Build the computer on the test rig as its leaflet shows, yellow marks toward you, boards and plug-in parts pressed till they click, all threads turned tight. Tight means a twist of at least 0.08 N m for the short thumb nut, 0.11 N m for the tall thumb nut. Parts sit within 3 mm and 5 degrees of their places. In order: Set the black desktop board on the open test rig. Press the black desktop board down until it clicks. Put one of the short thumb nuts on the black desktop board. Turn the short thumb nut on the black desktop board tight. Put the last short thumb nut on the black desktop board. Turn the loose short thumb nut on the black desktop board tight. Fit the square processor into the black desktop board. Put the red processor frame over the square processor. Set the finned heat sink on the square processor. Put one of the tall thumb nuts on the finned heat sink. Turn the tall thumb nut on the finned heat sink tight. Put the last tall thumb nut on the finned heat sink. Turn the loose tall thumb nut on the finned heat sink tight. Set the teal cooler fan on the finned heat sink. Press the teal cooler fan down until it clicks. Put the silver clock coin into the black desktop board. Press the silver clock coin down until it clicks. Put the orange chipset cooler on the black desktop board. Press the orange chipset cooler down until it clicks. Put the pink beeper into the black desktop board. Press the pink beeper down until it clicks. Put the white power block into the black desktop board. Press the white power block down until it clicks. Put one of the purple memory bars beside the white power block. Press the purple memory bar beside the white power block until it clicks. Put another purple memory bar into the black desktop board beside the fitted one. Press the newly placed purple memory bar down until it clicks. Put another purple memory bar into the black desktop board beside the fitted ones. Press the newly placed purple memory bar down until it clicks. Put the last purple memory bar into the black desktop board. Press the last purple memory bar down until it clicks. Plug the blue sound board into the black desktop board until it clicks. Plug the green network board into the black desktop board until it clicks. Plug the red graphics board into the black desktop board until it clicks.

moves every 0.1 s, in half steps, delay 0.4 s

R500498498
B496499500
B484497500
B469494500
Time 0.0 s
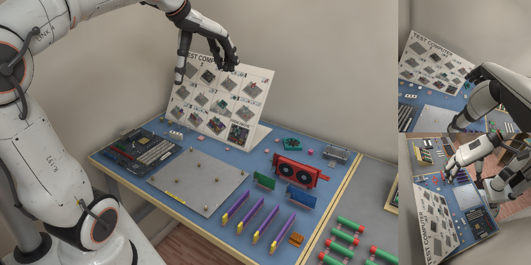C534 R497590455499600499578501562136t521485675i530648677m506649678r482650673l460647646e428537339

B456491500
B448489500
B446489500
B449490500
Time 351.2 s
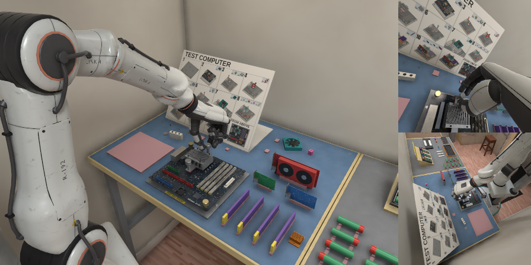C534 R500654452499600498581501559019t521546676i533586678m509587678r486557594l470556584e441537348

R498498498500502500500t500503500i500497500m500497500
R498498498500504500500t500504500i500495500m500495500
R500498498500510500500t500504500i500495500m500495500
R500500498500520500500t500501500i500495500m500495500
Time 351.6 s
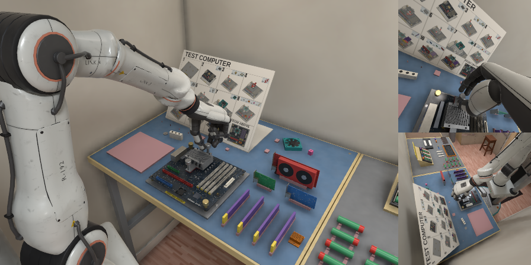C534 R500654453499600499579501561019t521546676i533586678m509587678r486557594l470556584e441537347

R498500498500548500500t500503499i500498499m500499499
R498500500500574500500t501511497i499496498m500496498r500500497l500500497
R500500500500588500500t502517495i498493497m499493496r500500496l501500496
R500500500498592500500t503517494i498492497m499492496r500500496l501501496
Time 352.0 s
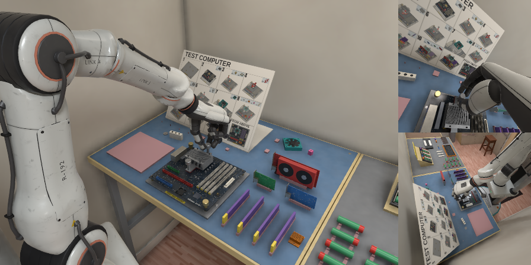C534 R500654452499600499584501554012t521548677i534582679m509583678r486557594l470556584e441537348

R502500500496596499500t503518494i498491497m499492496r500500496l501501496
R502498500496598499500r500500496
R502498498498600500500m500493497r500501496l500501497
R502500498498600502500r500501496l500501497
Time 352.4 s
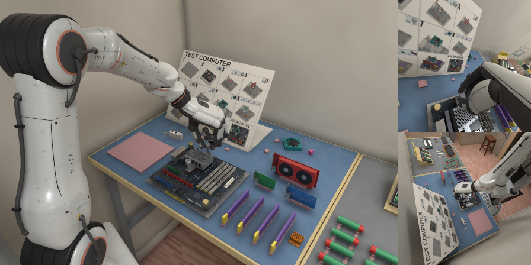C534 R499654453499600501600501494009t521551676i533581678m508582677r486557590l470556581e442541361

R502500498498600502500
R502500498500600502500r499501496l500501497
R503500497500600502500
R503500497500600502500
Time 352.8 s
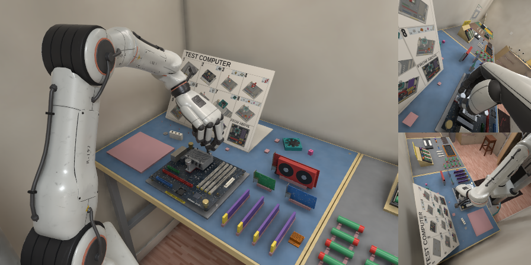C534 R499654453500600500569500428009t521550676i533581678m509581677r486558585l470557576e447551380

R503500497500600502500r500502498l500501498
R503500497502600502500
R503500495502596502500
R501500494502592502500r499502499
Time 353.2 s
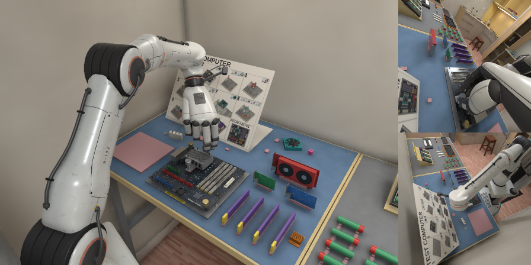C534 R500654453501600499500499400009t520551676i533581678m509581677r486558581l469558574e458565393

R501500496502590502500
R501500496504588501500
R501500496504564501500
R501500496503528503500
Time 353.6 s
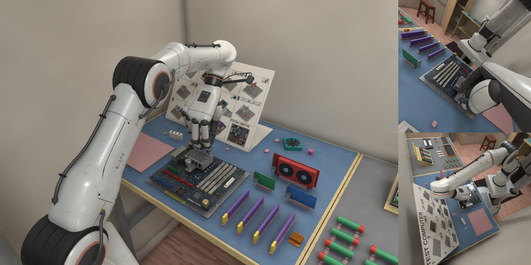C534 R500654453501600498434499425009t520551676i533581678m509581677r486560580l469559572e468570394

hold
hold
R501500496502498498500t503512496i499494498m500495498
R501500496502494498500t501504499i500498499m500499499
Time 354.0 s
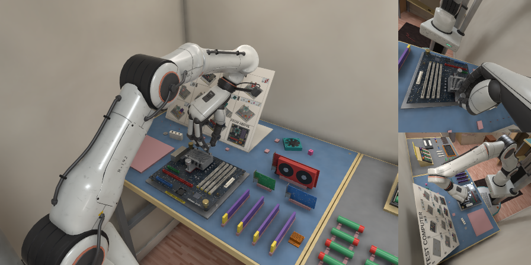C534 R500654453500600498407499462009t520551676i533581678m509581677r485561579l469559572e472567388

R501500496502484500500t500499500i500501500m500501500
R500498498502472500500t500499500i500501500m500501500
R500496498500448500500t500498500i500502500m500502500
R498496498500424500500m500502500
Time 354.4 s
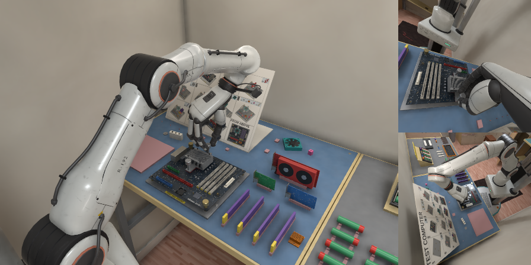C534 R500654453500600499408500461010t521550676i534581678m509582677r485561579l469559572e472567388

R498498500500408500500t500499500
R498496500498402498500
R498496500498394498500
R496496499498390498500
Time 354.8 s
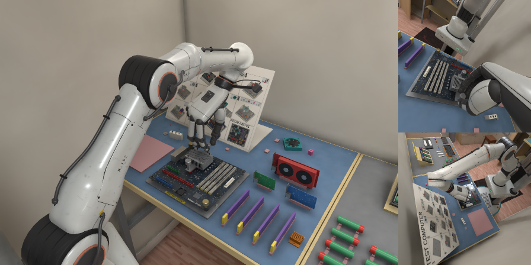C534 R500653453499600501429500430015t520548676i534583678m509584677r485561579l469559572e469569392

R498496498498386498500r501500500l499500500
R498496498498384498500t500501500
R498496498498386498500t500501500i500502500r501499502l500499502
R497496497498390498500t500501500r500499502
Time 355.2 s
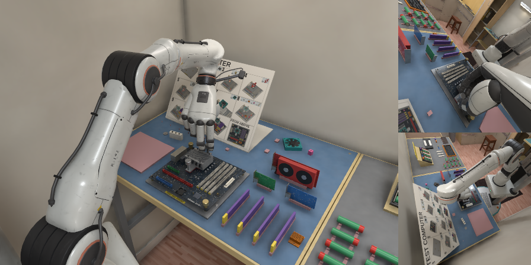C534 R500653453499600501499501400015t520548676i534584678m509585677r485561579l469559572e458564392

R497496497500392498500r499499502
R497496497502396498500
R497496497502402498500r499500500l501500500
R497498495502402498500t500502499
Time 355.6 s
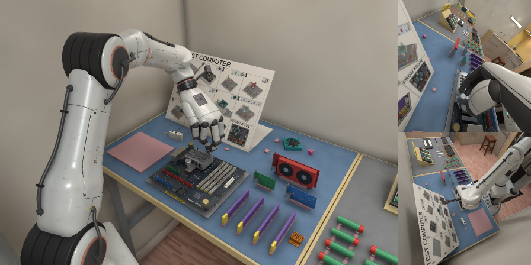C534 R500654453499600499575500434017t521547676i534585678m509585677r487560581l468559573e447550379

R497498495502406498500
R497498495502416498500
R499498496504430501500
R501498496504442501500t499501500
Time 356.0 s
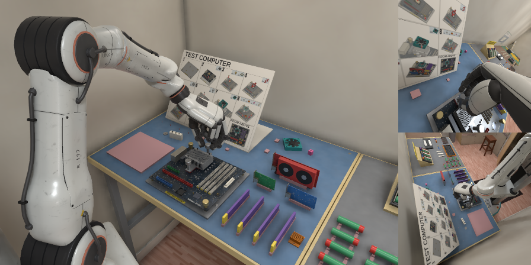C534 R500654453499600498600501504017t521547676i534586678m509585677r485560581l468559574e442540360

R503496497504466501500t499500500
hold
hold
hold
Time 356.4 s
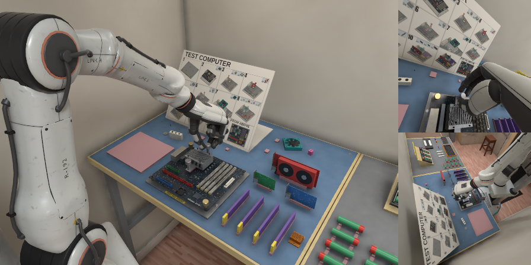C534 R499654452500600498583501556015t521548676i534586678m509585677r485560581l468559574e441537348

hold
hold
Rr501500500
Rt501498501i500496500m500496501r501497512l501497511
R500498498500502500500
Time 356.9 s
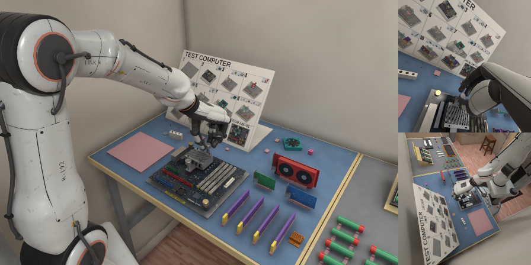C534 R500654452499600499580501560016t520548676i534586678m509585677r485560581l468559574e441537347

R498498498500506500500i500495500m500496500l501498508
R498500498500512500500i500495500m500500499r499500503l501500502
R498500498500532500500t501504499i499499500m500498499r499500501
R498500500500562500500t501511497i499497498m500494498r500500498l501501498
R498500500498582500500t502517495i498494497m500491497r500500496l501500496
R500500500498592500500t502517495i498492497m500490496r500500496l501501496
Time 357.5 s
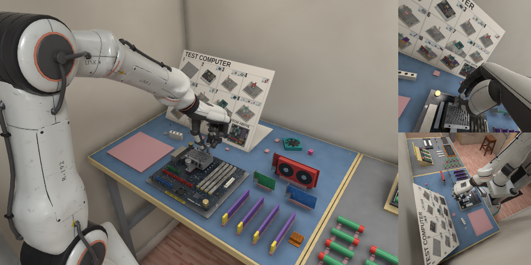C534 R500654452499600500582501558015t521546677i534582678m509582678r486557593l469555584e441537347

R500500500498596500500r500500496l501501496
R500500500498598500500t501516495r500500496l501501496
R500500500498598500500r500501496
R500500500498600502500r500501496l500501497
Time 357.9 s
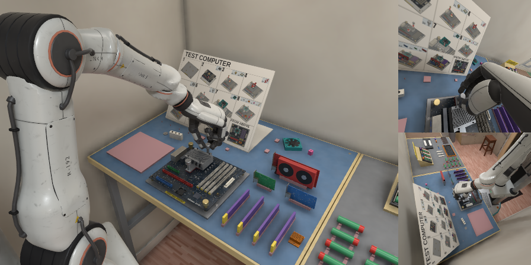C534 R500654452499600500599501513010t522550676i534581678m509581678r486557591l470556582e442540359

R502500500498600502500r500501496l500501497
R502500498498602502500
R502500498500600502500r499501497l500501497
R502500498500600502500
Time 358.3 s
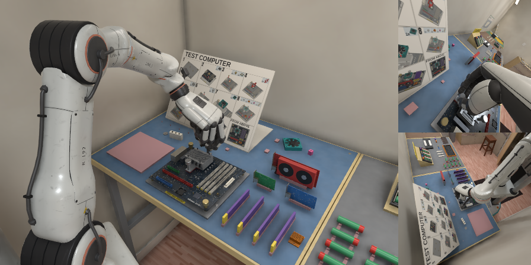C534 R500654453500600501582500442009t521550676i533580678m509581678r486557586l470557577e446549378

R503500497500598502500r499502498
R503502497502600502500
R503502497502598502500
R503500497502596502500r500502499l500501499
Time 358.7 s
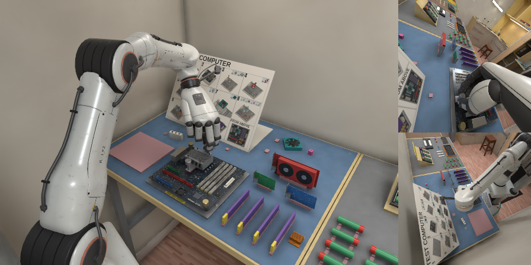C534 R500654453500600500519500402009t521550676i533580678m509581678r486558582l469559574e456563392

R503500497502592500500
R503502497502588500500
R503500497504576501500
R503500497504546501500
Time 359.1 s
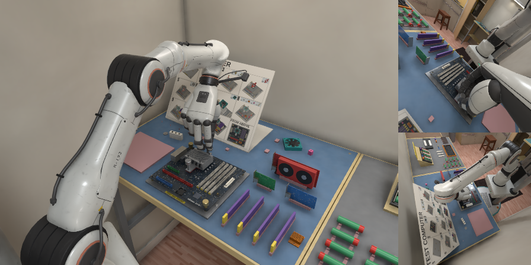C534 R500654453500600499447499415009t521550676i533580678m509581678r486560580l469559573e468570394

hold
hold
hold
hold
